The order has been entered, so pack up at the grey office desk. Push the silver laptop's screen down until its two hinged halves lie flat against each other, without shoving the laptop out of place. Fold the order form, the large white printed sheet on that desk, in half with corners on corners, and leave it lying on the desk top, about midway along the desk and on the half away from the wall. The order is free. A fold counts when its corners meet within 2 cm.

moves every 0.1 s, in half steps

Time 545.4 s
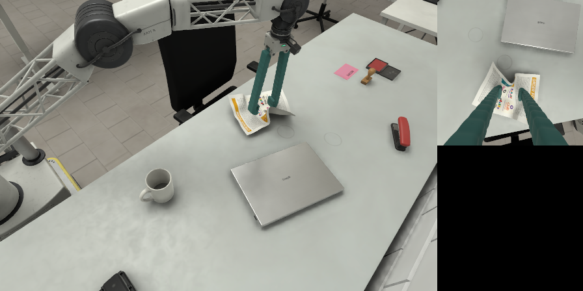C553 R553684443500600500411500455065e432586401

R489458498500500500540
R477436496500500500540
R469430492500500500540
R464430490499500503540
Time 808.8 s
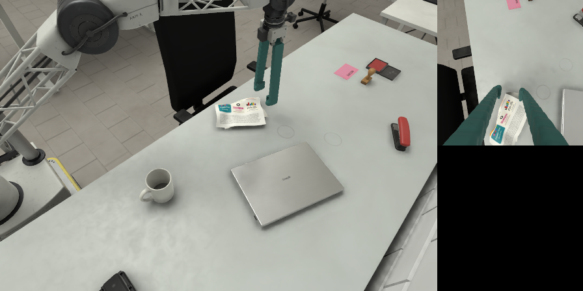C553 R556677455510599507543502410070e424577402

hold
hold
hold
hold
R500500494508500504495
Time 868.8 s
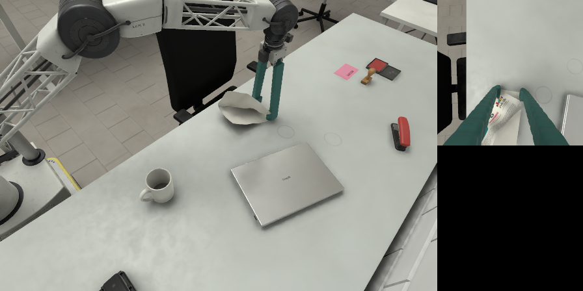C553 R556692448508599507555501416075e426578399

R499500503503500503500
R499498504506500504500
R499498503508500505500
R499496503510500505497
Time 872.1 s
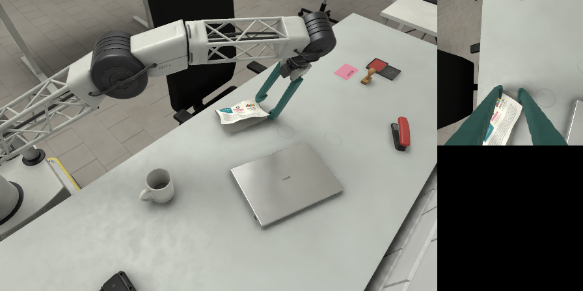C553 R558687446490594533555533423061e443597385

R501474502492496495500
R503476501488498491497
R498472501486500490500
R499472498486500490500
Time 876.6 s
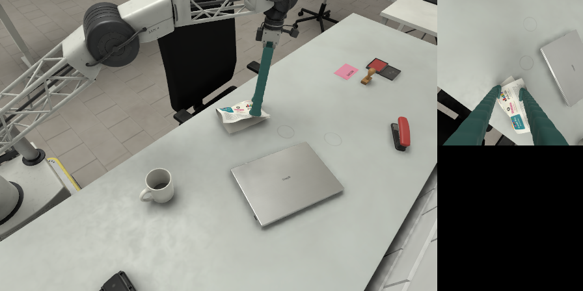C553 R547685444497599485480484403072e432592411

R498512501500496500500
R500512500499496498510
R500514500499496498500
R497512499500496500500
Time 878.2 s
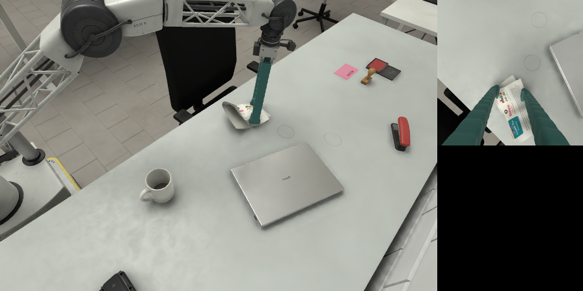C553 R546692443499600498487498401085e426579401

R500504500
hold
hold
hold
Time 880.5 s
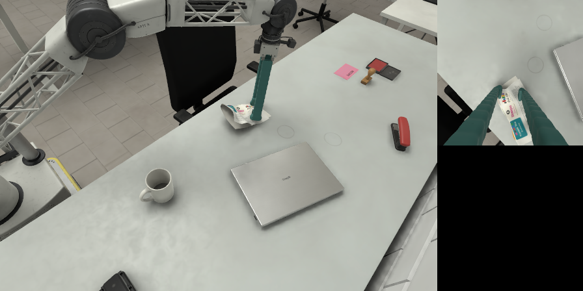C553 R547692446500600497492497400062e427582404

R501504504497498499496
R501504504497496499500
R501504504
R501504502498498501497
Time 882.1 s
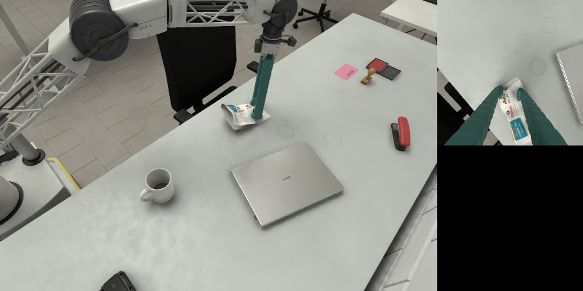C553 R548692447500600497496496400056e428583405

R502504506497494499490
R502504506497492499500
R501506504498492501496
R501504504498492501500
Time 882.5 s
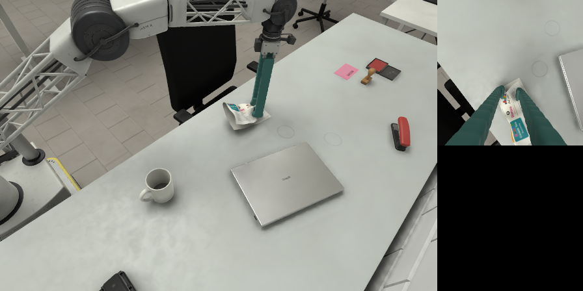C553 R549692448500600496502496400045e429585406

R501506504500492500496
R501506504499490498500
R503506503497492499500
R501506504498494501500
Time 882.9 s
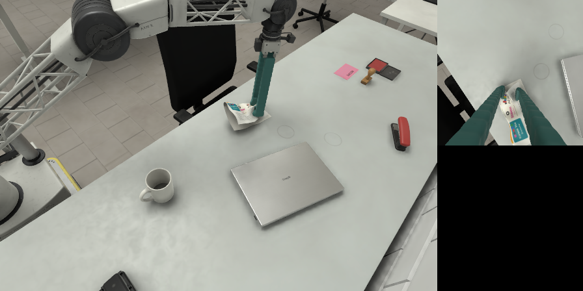C553 R549692449501600495508495400041e429585407

R501506502500498500497
R500506500500500500496
hold
hold
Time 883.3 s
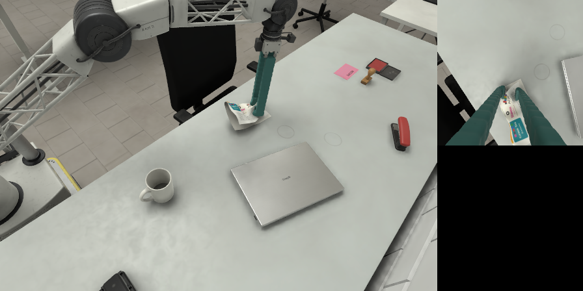C553 R549692449500600495509495400039e429586407

hold
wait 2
R500508500506500500500
R500508500515500501503
R500506500518500502500
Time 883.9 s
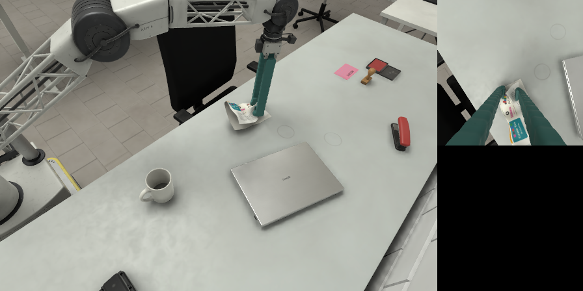C553 R549692449500600499509499400039e429584404

R500506500518500502500
R501504502519500499500
R501504502520500501505
R498500501520500501500
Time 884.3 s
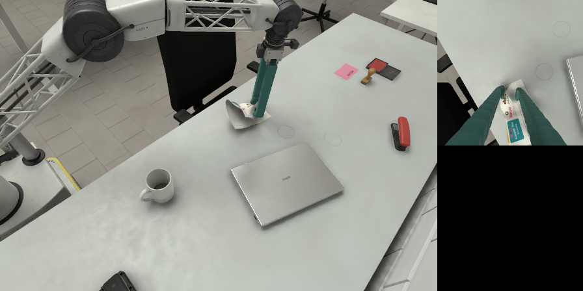C553 R549692449499599510509510401044e428580398

R500498500518500502500
R501498502517500500500
R501498502515500501505
R499498503513500502500
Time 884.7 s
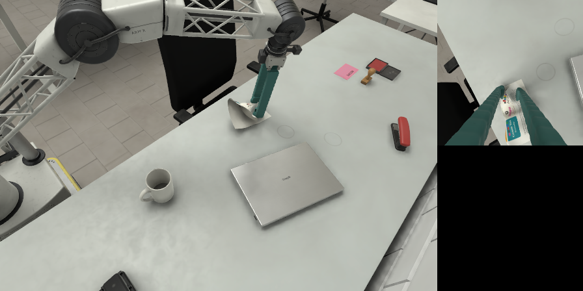C553 R549691449498598520509520402048e428577392

R501498502513500502504
R499498503513500502500
R499498503513500502503
R499498503511500500500
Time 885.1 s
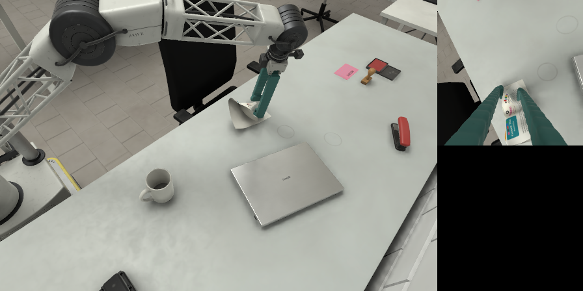C553 R549690450497596528509528404055e428576388

R501498502511500500504
R499498503511500500500
R501498502511500502500
hold
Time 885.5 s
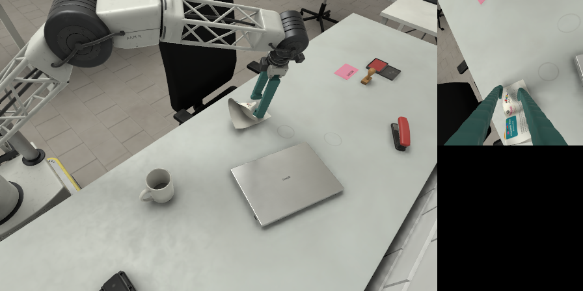C553 R549689450497594534508534406059e428575385

hold
hold
hold
hold
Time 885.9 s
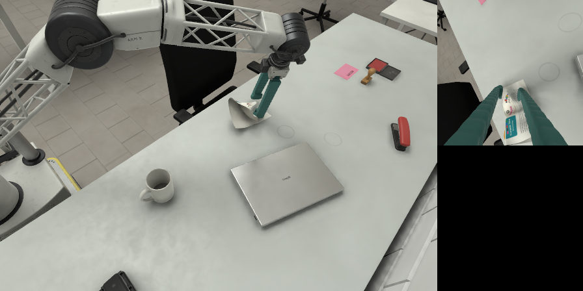C553 R549689450497594535508535407059e428575384

hold
hold
R499502498500500500496
R499504498497500499493
R499506496496500499500
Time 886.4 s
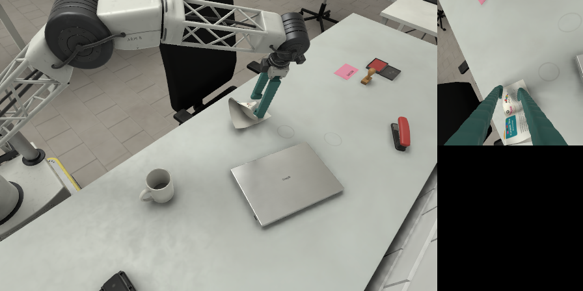C553 R549689450497594535508535407058e428575384

R499506496496500499492
R499504498496500499500
R499504498496500499496
R501504496
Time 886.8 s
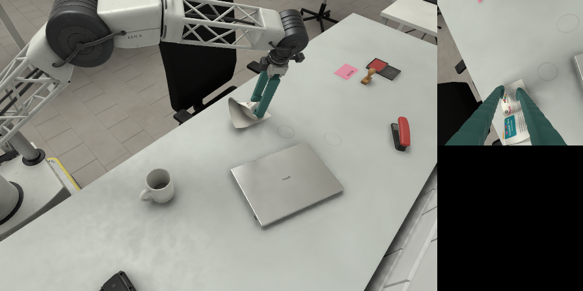C553 R549690449497595531508531405045e428575386

R501504496500500500495
R501504496
R501504496502500499494
R501504496
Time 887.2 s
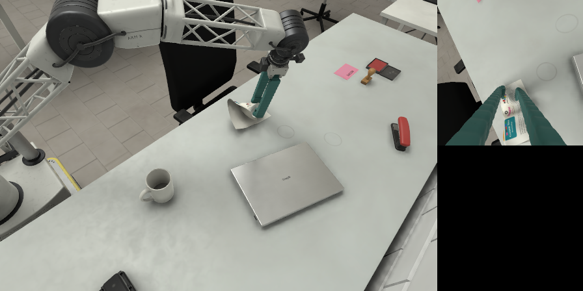C553 R549690448497595531508531405037e428575386

R500502494503500501494
R501504496500500500500
R500504494498500501495
R499504496497500499500
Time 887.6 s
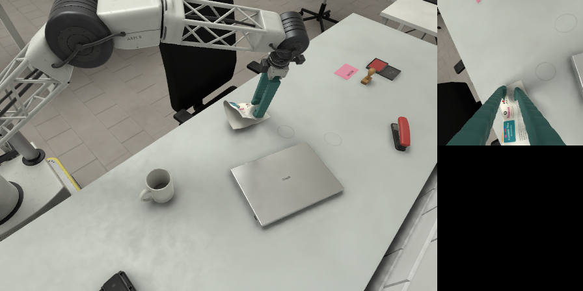C553 R549690447497595531508531405028e428575385

R501504496496500499495
R501504496
R501504496496500499495
R501506496491500499500
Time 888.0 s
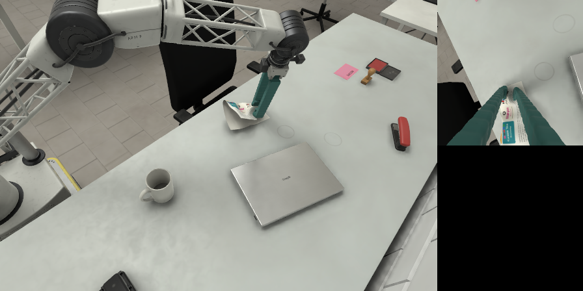C553 R549691446498596529508529405021e428575386

R499508496487500498494
R499508496485500499500
R501510496482500498495
R501512496478500497500
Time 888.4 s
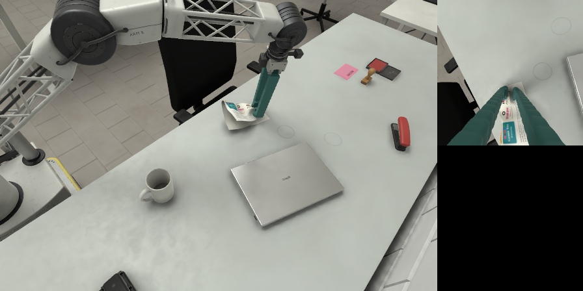C553 R549691446498598520509520402016e428576390

R499512498473500497500
R499512498480500499500
R499510498
hold
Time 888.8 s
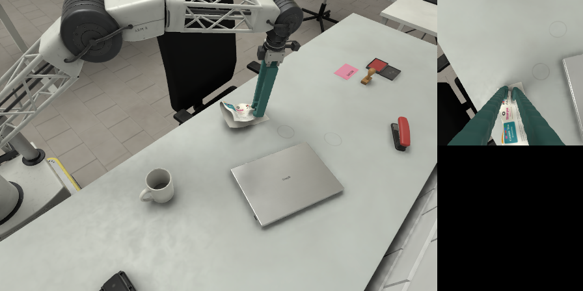C553 R549691445499600509509509401015e428579397

hold
R499508498
hold
hold
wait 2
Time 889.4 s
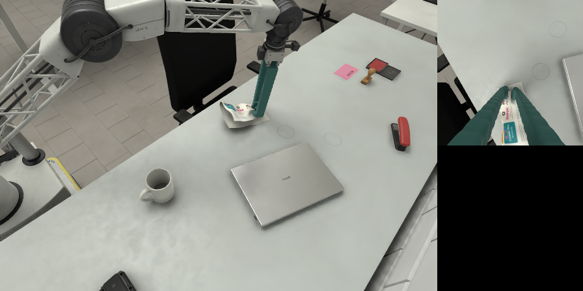C553 R549691446499600508509508401015e428579397

R499508498489500500500
R499508498478500497500
R500508500471500498500
R500508500471500498500
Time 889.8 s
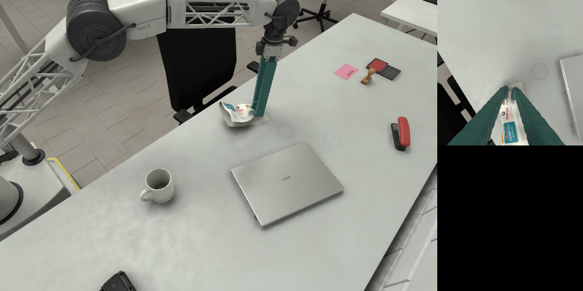C553 R549691446500600498509498400015e429583403

R500508500471500498500
R500506500473500497500
R499506498473500497500
R499504498473500497500
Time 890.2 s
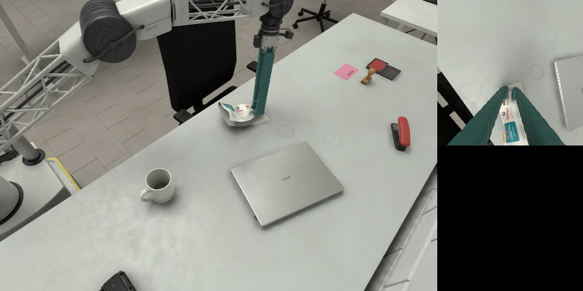C553 R549691446501599483509483402015e430591413

R499504498473502497500
R499504498475502496503
R499502498476500498500
R499502498476500498497
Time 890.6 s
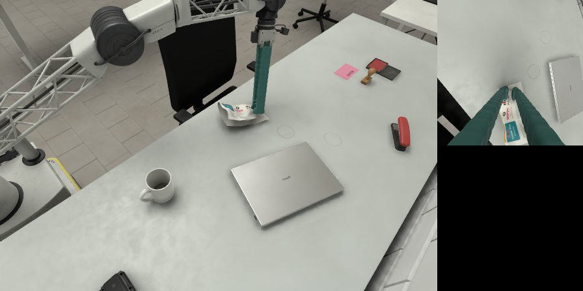C553 R549691446503594467508467406014e432601423

R498502501480500499500
R499502503487500498493
R499504503489500500500
R499504503491500499495
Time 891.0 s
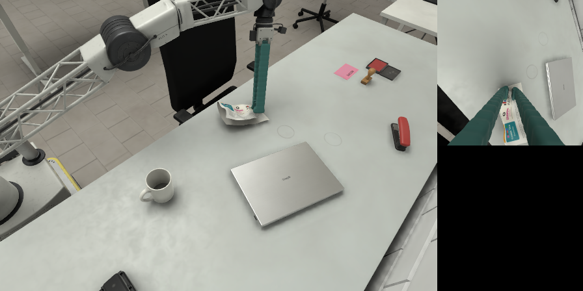C553 R549691446504591458508458409011e433610429

R499504503498500501500
R498506501506500500495
R500506500513500502500
R500506500515500501500
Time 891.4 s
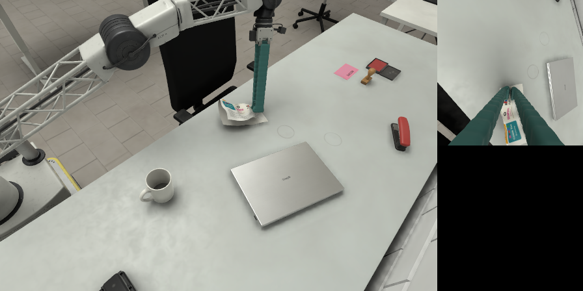C553 R549691447504592461509461408001e433607428

R501506502522502501500
R498506501526502501500
R499506498529500502500
R500506500529500502500
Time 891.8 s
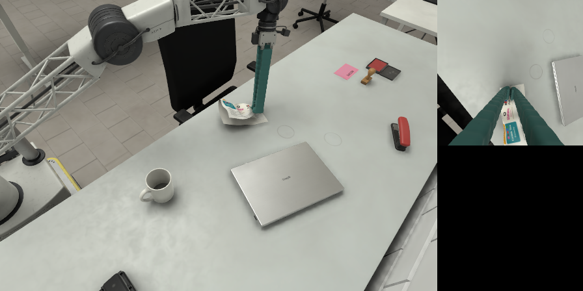C553 R549692447502597475509475403000e431595418

R501506497530500502500
R502506499529500502500
R500506500520500501500
hold
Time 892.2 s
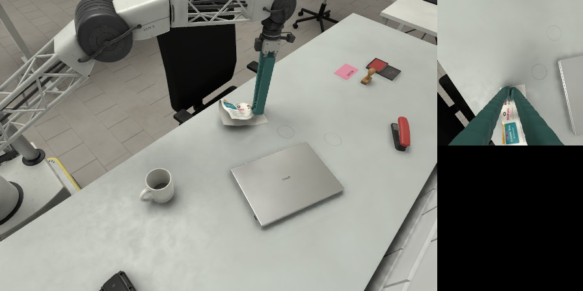C553 R549692447501600492509492401000e429586407

hold
hold
hold
hold
hold
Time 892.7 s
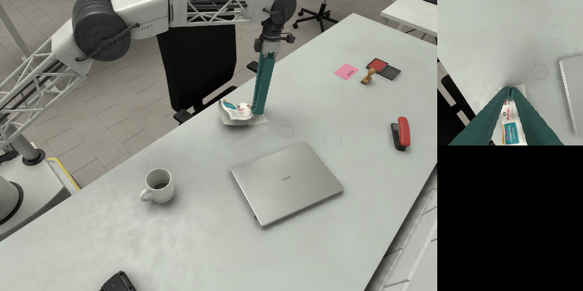C553 R549692447501600493509493401000e429585407

R500506500504500501500
R499514498513500502500
R499518498516500503500
R500522500
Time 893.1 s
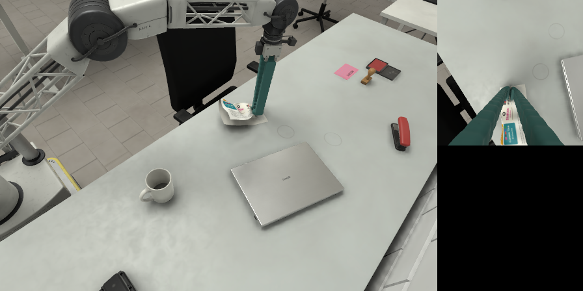C553 R549692447500600500509500400000e428583403

R500524500
R500526500
hold
hold
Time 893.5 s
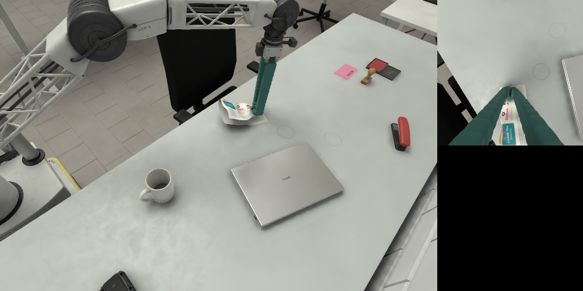C553 R549692447500600501509501400000e429583402

R500528500
hold
hold
hold
hold
hold
hold
R500526500
hold
R500528500
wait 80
R500524500
R500516500
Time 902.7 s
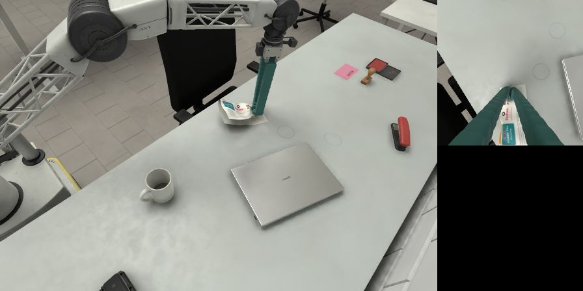C553 R549692447500600501509501400000e429583402

R500508500
R500504500
R500502500
hold
R500500500
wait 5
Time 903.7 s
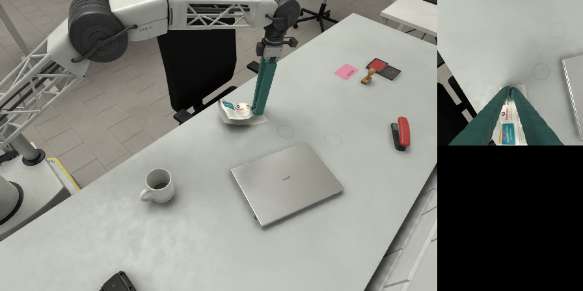C553 R549692447500600501509501400000e429583402

R499496498
R499492498
R500488500
R500488500499500498500
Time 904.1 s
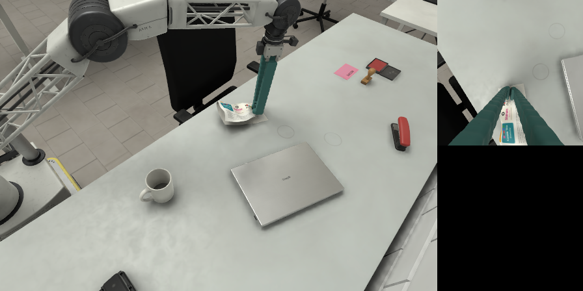C553 R549691447500600501509501400000e429583402

R500490500
R500488500
R499490498
R499490498
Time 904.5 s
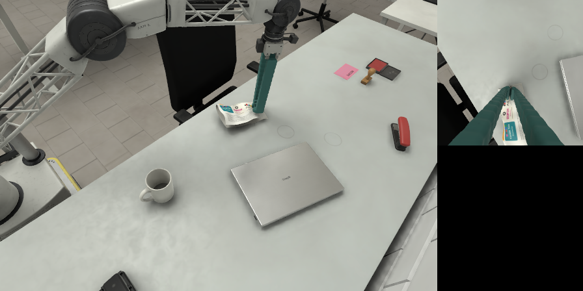C553 R549689447500600501509500400000e428582402

R500490500
R500488500
R498480501
R497478499
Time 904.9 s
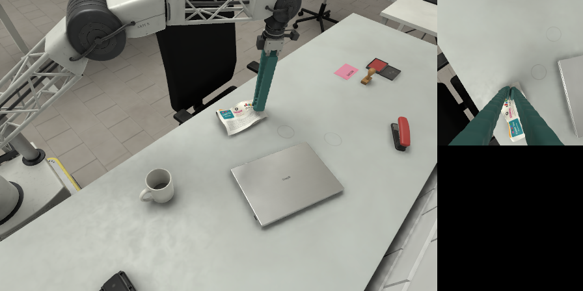C553 R549686447500600501509501400000e428582402

hold
hold
R500498500
hold
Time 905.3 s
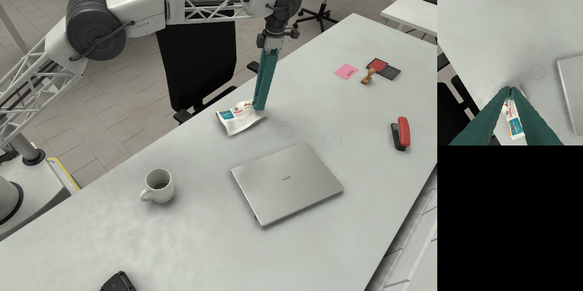C553 R549685447500600501509501400000e428582402

R500496500
R499492498
R499486498
R497482499
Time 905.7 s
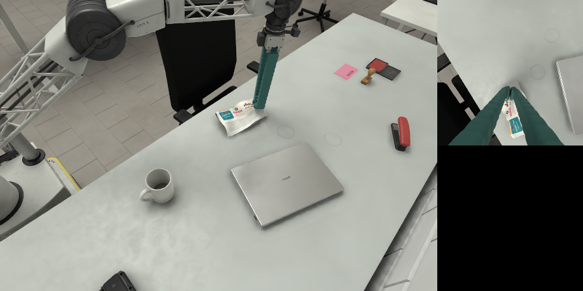C553 R549683447500600501509501400000e428581402

R498484501
R498484501498500501500
R500482500498500501511
R500476500
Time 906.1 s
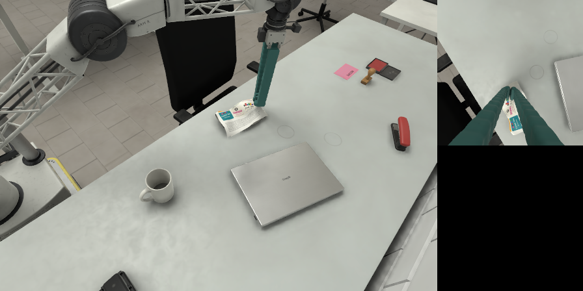C553 R549679447500600500509500400000e428582403

R499470498500500500520
R500468500
R499470498500500500523
R497470499
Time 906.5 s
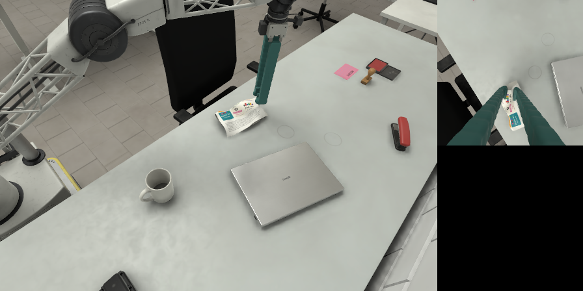C553 R549673447501600500509500400027e429583403

R500468500501500502515
R498470501
R499476498
hold
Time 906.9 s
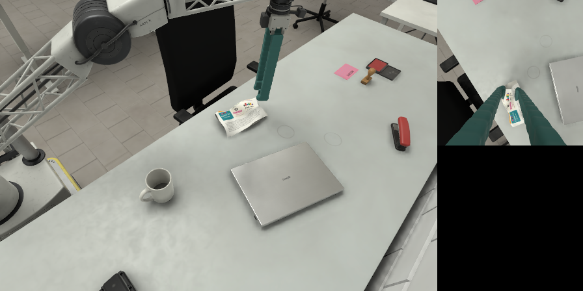C553 R549667447500600500509500400037e430585403

hold
hold
hold
R496506506502500499514
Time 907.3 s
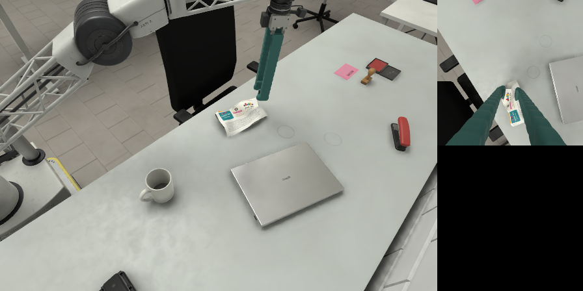C553 R549667447500600500509500400037e430586403

R490516512504498501527
R486520514506498500500
R488520513506498500539
R485516512506500500500
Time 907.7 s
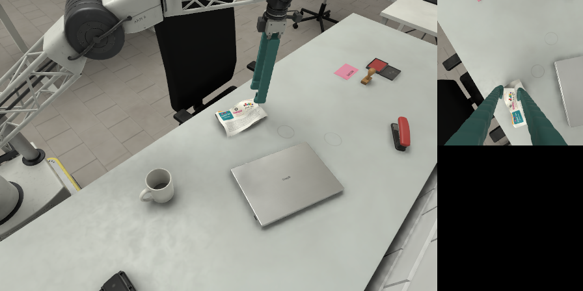C553 R546672450499600504510504401059e427581402

R486520514504500501536
R485520512504500499500
R488520513504498499500
R490524508
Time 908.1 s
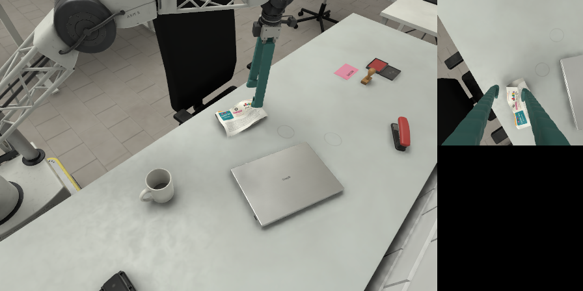C553 R544676452500600506511506401090e424576401

R497534503
R498534501
R499532498
R500526500
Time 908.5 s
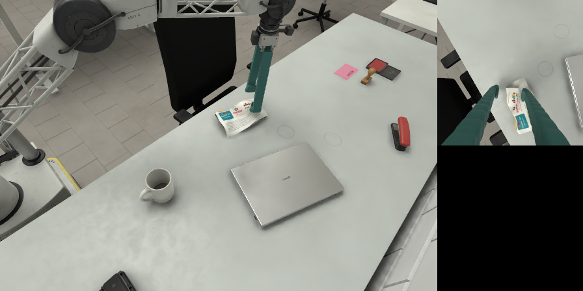C553 R544683453499600506511506401090e424576401

R500518500
R500512500
R500510500
R500512500
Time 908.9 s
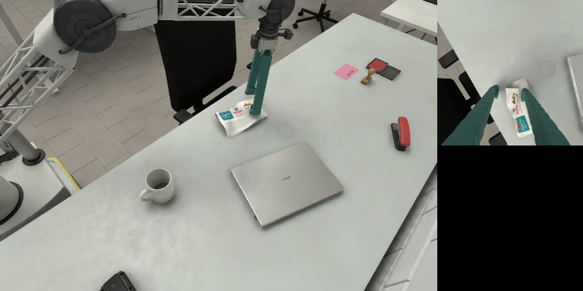C553 R544687453499600506511506401090e424576401

R499514498
R499514498
R497512499
R498512501
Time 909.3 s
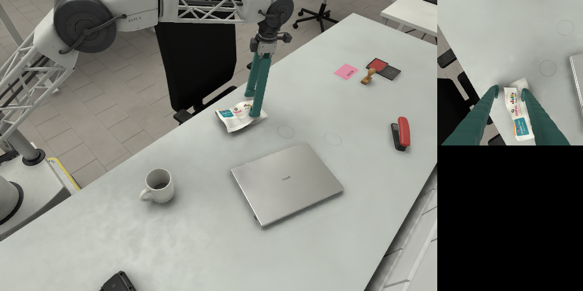C553 R543690452499600506511506401090e424576401

R500512500
hold
hold
hold
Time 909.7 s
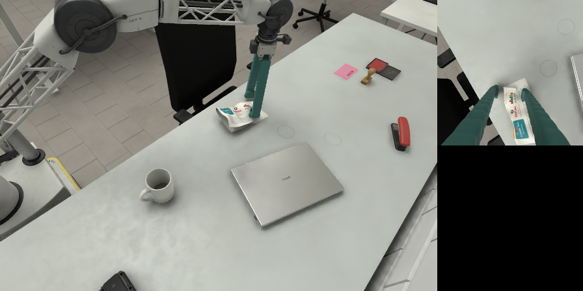C553 R544691453499600506511506401090e424576401

hold
hold
hold
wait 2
R500494500
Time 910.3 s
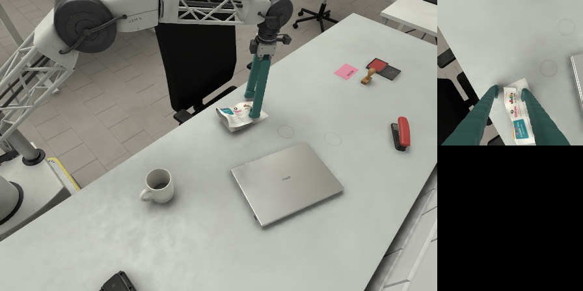C553 R544691453499600506511506401090e424576401

R500490500
R500488500
R500486500
R500486500
